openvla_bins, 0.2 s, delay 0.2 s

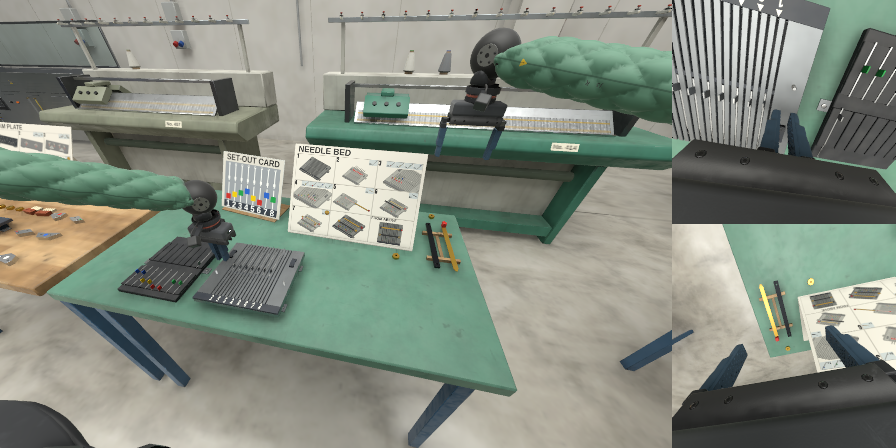R 331 -187 612, 0 80 60, -98 -12 16, 110. L -349 98 717, 0 80 61, -98 -12 16, 12. Base. Head 12 37. Camera 589, 0 -80 -60

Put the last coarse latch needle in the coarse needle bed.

128 128 128 128 128 128 255 99 131 139 128 128 128 27 128 128 128 128 128
